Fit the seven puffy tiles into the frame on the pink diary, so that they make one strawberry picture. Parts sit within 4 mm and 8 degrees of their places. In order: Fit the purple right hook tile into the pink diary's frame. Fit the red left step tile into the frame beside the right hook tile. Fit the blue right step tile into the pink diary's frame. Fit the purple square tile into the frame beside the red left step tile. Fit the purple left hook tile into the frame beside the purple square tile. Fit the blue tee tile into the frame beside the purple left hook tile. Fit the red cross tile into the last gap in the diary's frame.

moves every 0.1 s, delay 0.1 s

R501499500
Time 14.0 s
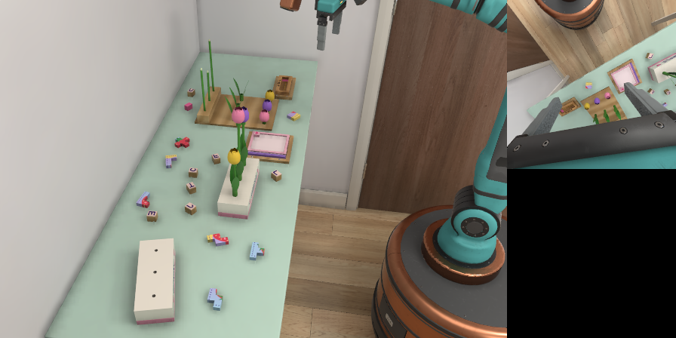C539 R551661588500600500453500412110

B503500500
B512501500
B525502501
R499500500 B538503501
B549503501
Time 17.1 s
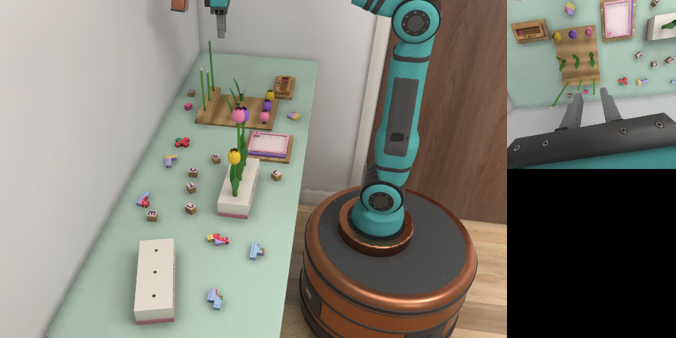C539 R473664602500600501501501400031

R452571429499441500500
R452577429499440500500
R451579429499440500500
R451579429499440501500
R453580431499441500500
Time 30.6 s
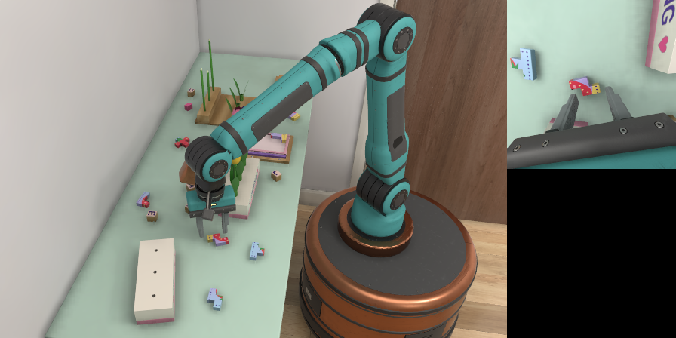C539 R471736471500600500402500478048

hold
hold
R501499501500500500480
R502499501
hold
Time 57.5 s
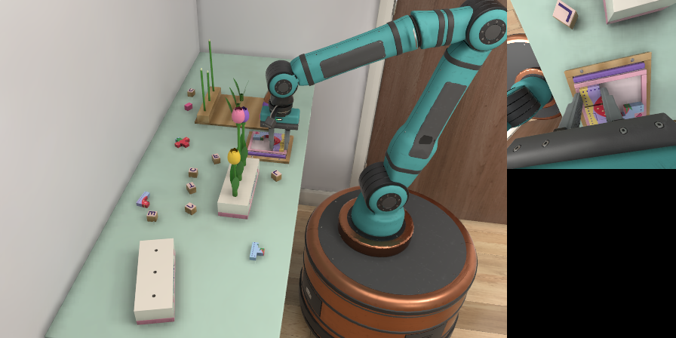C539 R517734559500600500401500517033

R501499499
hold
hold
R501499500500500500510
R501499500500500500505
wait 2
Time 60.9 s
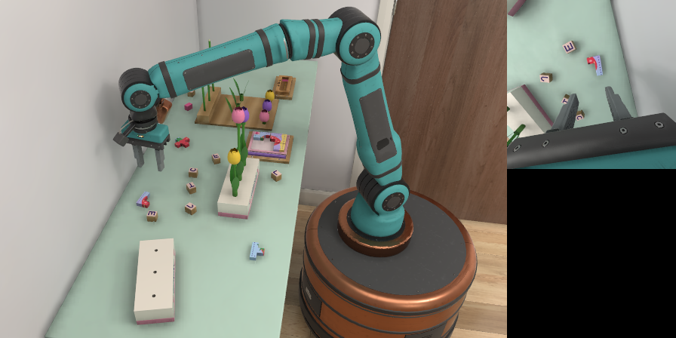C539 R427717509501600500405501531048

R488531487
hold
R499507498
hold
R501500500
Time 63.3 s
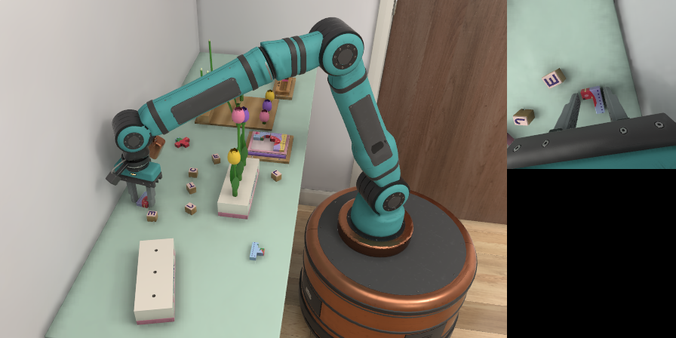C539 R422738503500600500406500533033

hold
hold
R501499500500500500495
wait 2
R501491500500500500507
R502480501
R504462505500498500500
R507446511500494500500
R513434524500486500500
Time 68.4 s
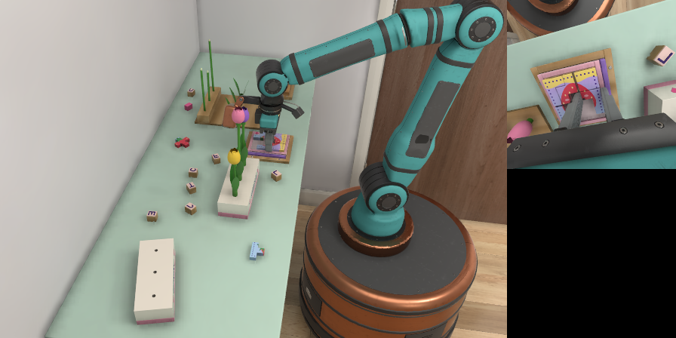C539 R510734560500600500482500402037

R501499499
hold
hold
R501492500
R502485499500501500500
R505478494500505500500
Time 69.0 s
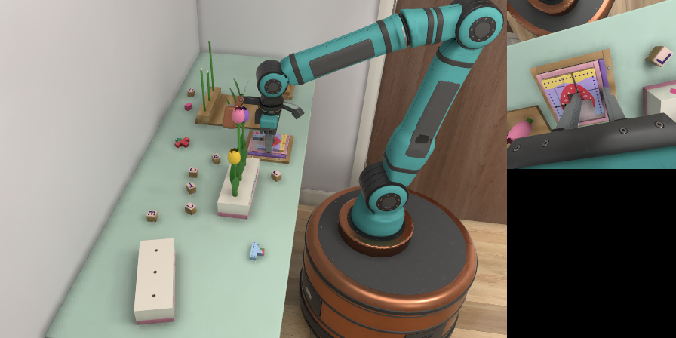C539 R510733560500600500482500402038

R509477488500512500511
R517482477500523500500
R525489465500533500500
R534495451500541500500
R538498439500545500500
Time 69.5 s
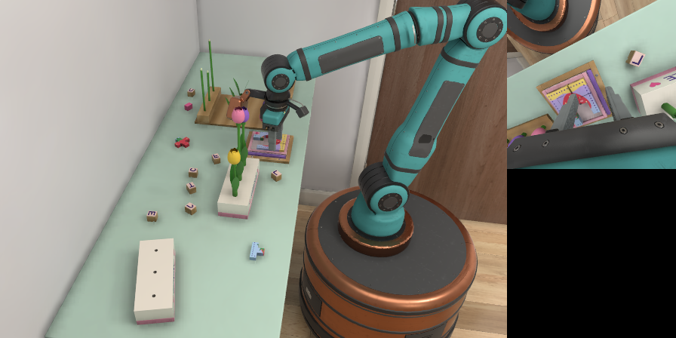C539 R515727552500600500458500409049

R537498431500546500500
R534499426499545500500
R528499422499544500500
R521500417499545500500
R511500413499546500500
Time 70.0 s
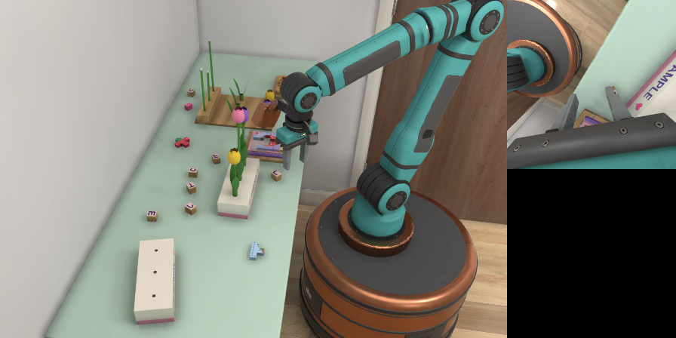C539 R527726526500600501414500448049

R500500409499547499500
R487499408499544499500
R476500409499538499500
R465500413499529500500
R455500417499518500500
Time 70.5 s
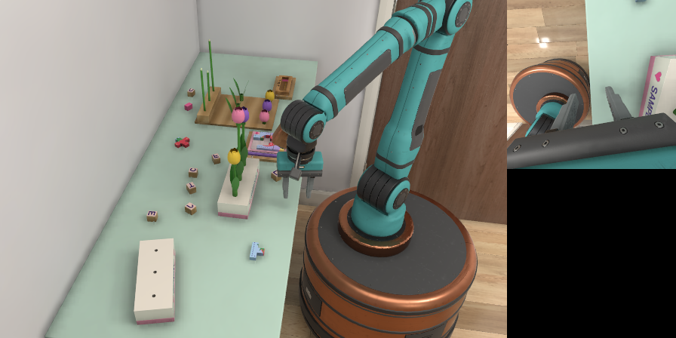C539 R524726492500600501400500504049

R450500424
R447500433
R452501446
R459502459
R471504472
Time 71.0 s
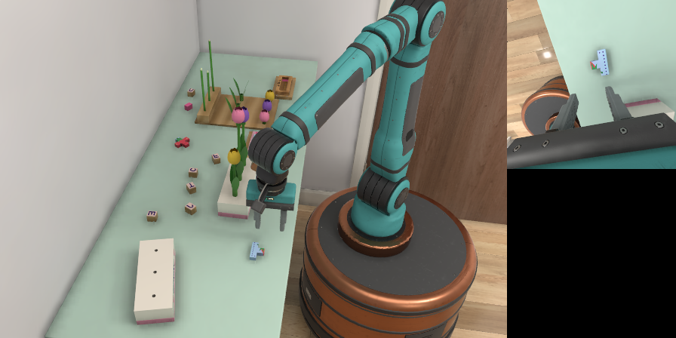C539 R505727466500600501401500515049

R482508483
R491508492
R496506497
hold
hold
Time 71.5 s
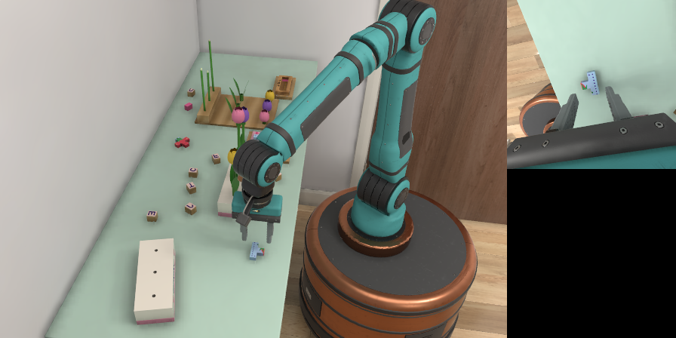C539 R498730460500600500401500515049

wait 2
R502503499
R503508498500501500500
R504514497
R504518497
R503519498
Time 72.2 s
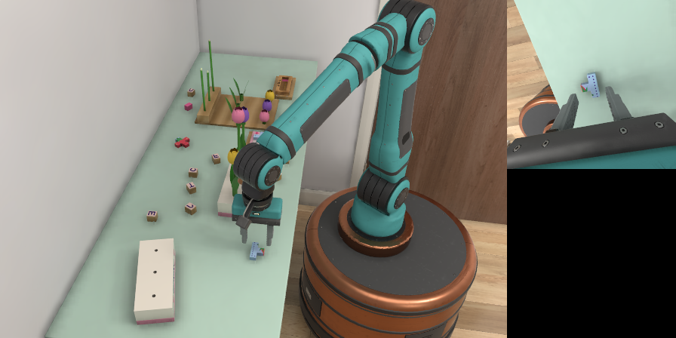C539 R498732459500600500401500516049

R502517499
R502512500
hold
hold
R501499501500500500480
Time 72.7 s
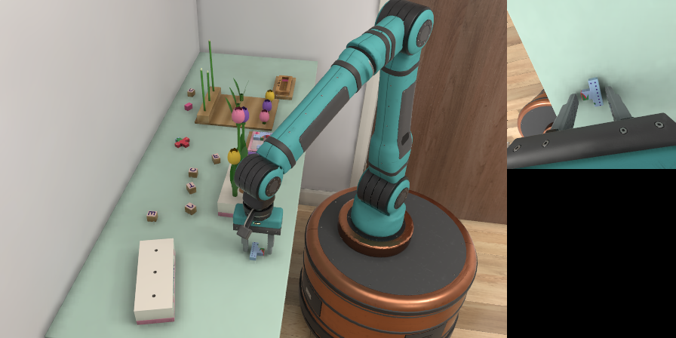C539 R499738459500600500401500516049

hold
hold
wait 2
R501499500500500501495
hold
hold
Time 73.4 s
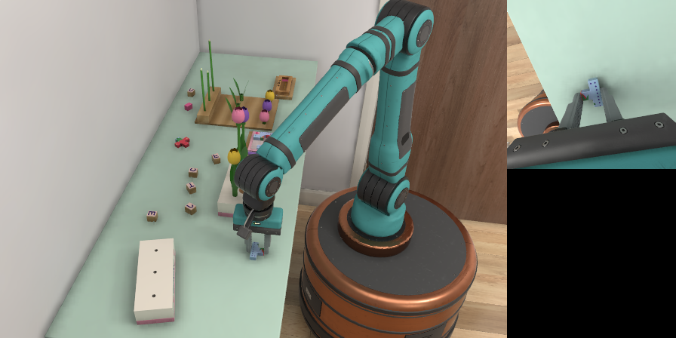C539 R499738459500600500401500516032

hold
R501492500500500500507
R501483500
R503466502
R507452507
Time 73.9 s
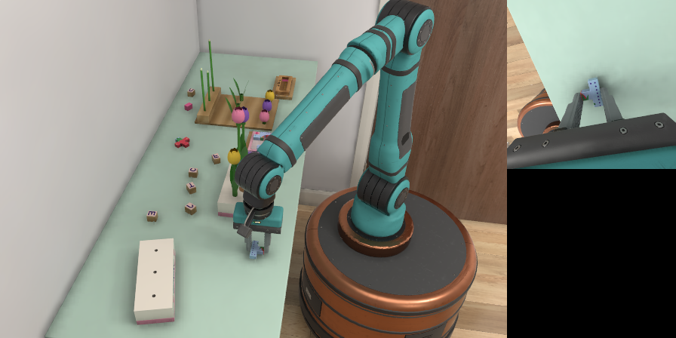C539 R499736459500600500401500516033

R515440516
R523435526
R533436540
R541443553
R545458566500501500500
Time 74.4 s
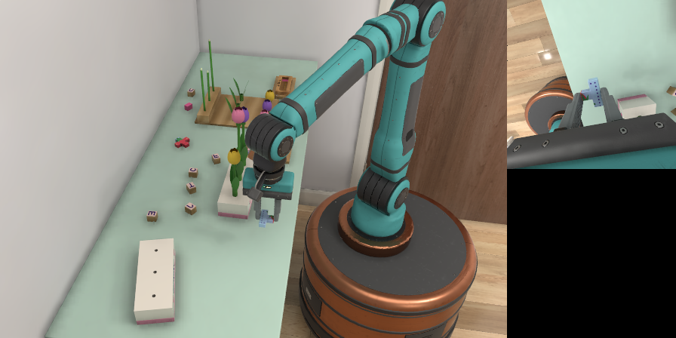C539 R506714467500600500401500516033

R546473576
R541486584
R534494589
R524498592
R514500594
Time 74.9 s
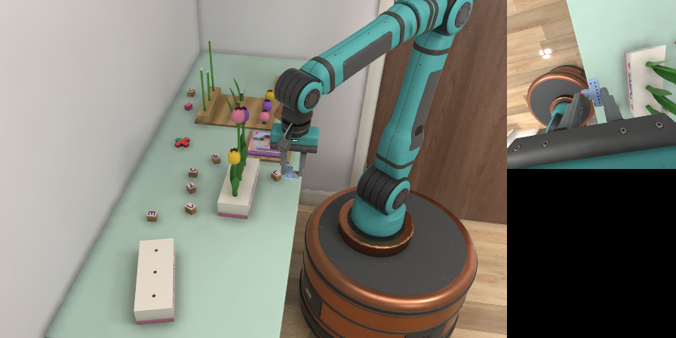C539 R522705496500600499401500517033

R502500592
R492500589
R481500585
R473499581
R465500578502501500500
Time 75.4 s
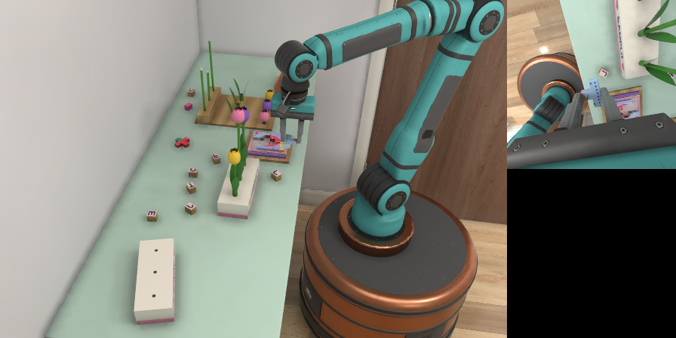C539 R522705531500600499401500517033

R459500575
R456505569
R457512561
R463524548
R472539534
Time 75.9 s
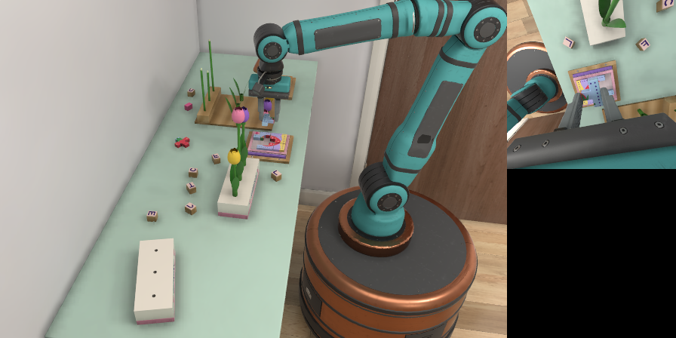C539 R507707558501600499402501518033

R481549521
R490554511
R496548505
R499537502
R501524501
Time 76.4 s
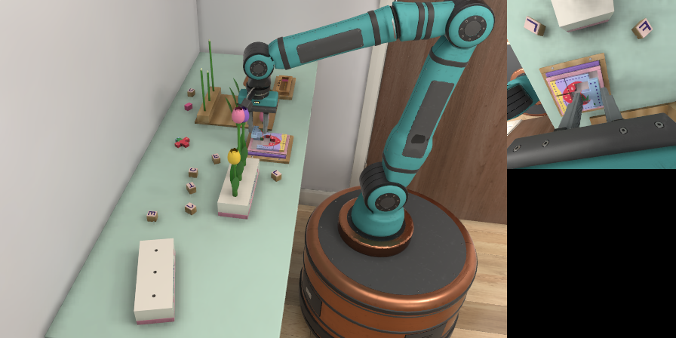C539 R501725565501600500402501518033

hold
hold
hold
hold
R500502499
R500505499
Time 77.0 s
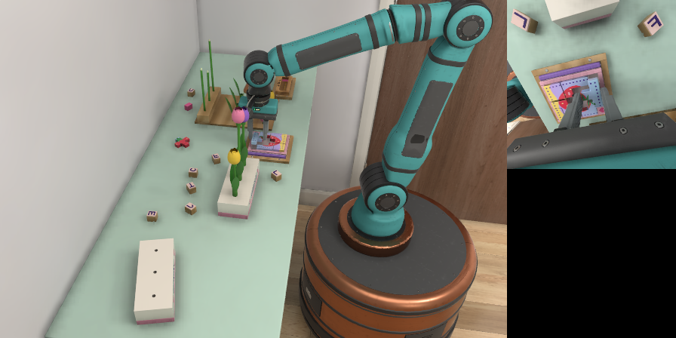C539 R501729565500600500402500518033

R500510499
R500512499
R500511499
R499508499
hold
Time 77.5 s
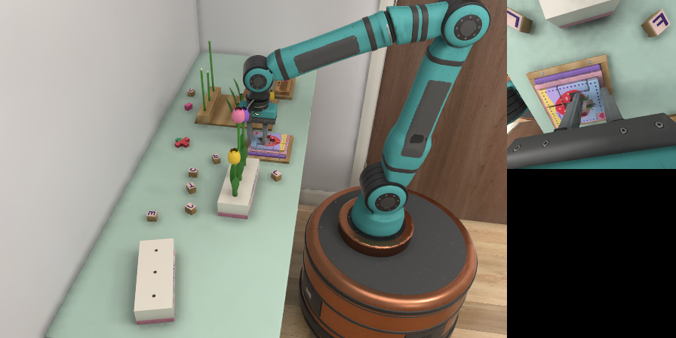C539 R501733565500600500402500518033

R500502499
hold
hold
hold
R500499499499500500510
R500499499499500500505
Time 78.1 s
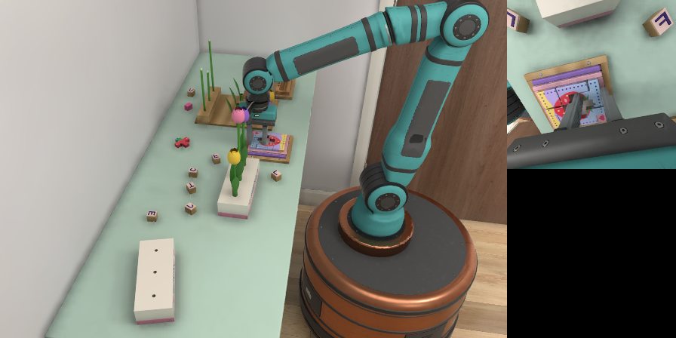C539 R500734565500600500402500518033

hold
hold
hold
hold
R501491500
R499482500500501500500
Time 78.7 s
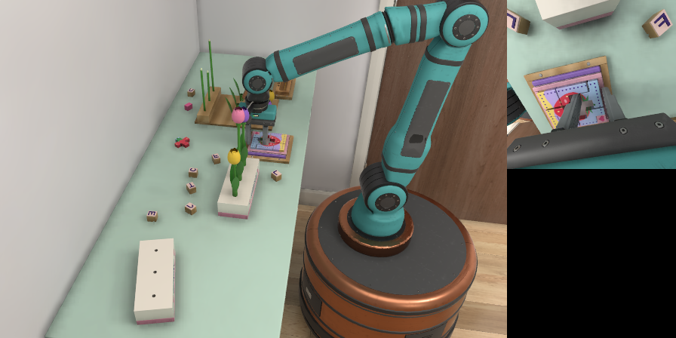C539 R500734564500600500402501518038

R491468500500504501500
R480460501500507500540
R460463502500513500540
R442473503500518500540
R425486504500522500535
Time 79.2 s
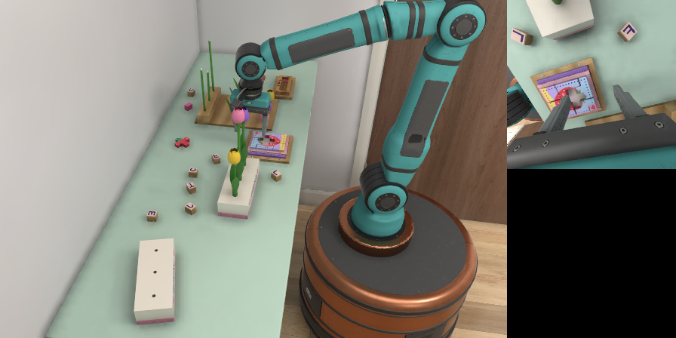C539 R493723565500600500403500526085

R416494504500525500500
R412499504500526500500
R413503504500526500500
R421512504500523501500
R434521504500520501500
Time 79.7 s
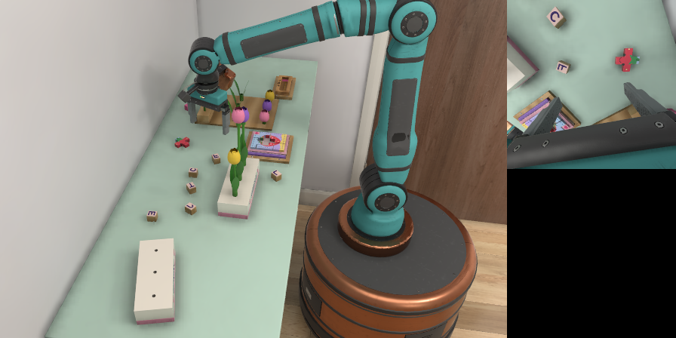C539 R461721567501600500417501556109

R455525503500515501500
R473523502
R488515501
hold
hold
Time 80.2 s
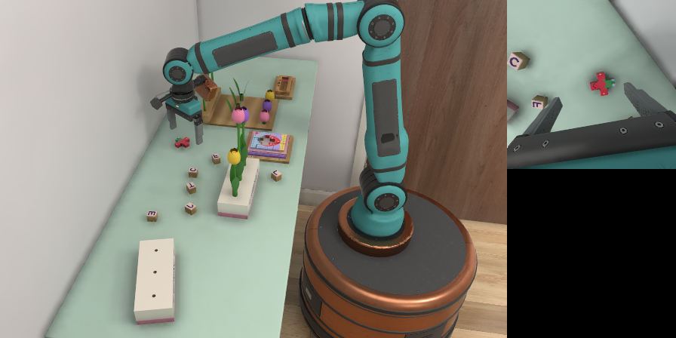C539 R446729568500600500427500568109

hold
hold
R501508501500501500500
R502516501
R502522501
R502521500
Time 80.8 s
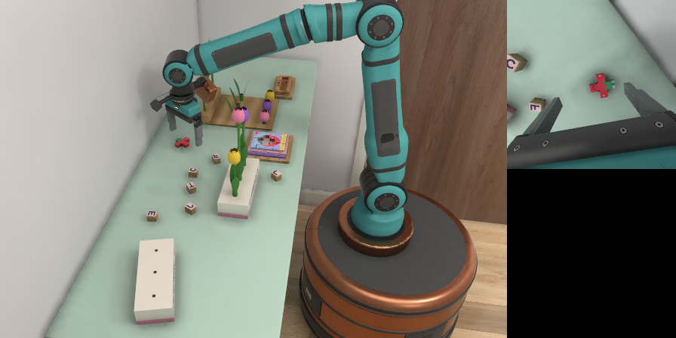C539 R446732568500600500428500569109

R502514500
R501507500
hold
hold
R501499500500500500460
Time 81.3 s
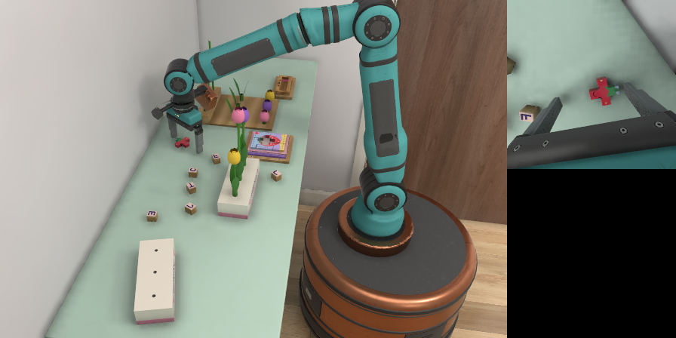C539 R446738568500600500428500569109

R501499500500500500460
R501499500500500500460
R501498501500500500460
hold
hold
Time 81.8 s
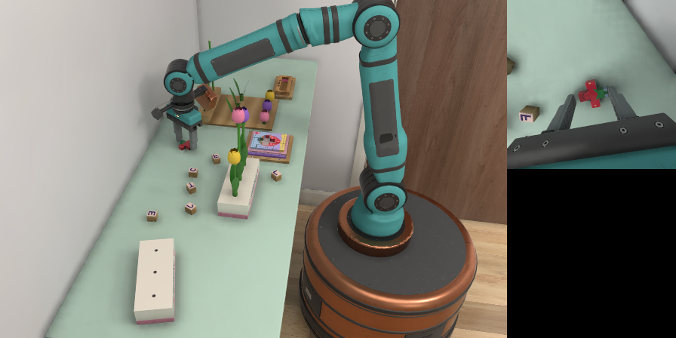C539 R446738568500600500428500569050

R501499500
R501499500500500500495
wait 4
R502498501
hold
hold
R501491501500500501507
R502483500
